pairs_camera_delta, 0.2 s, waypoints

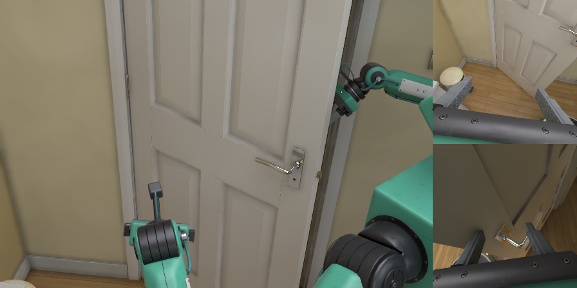R 307 -72 1550, -75 62 23, -10 -46 88, 70. L -122 183 1102, -10 5 99, 99 10 9, 110. Camera 1932, 4 -83 -56

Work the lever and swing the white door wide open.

R: position x=-31 y=+26 z=-40 rotation rx=+0.4 ry=-1.4 rz=-0.6 grip=+1 | L: position x=+0 y=+0 z=+0 rotation rx=+0.3 ry=+0.6 rz=+0.0
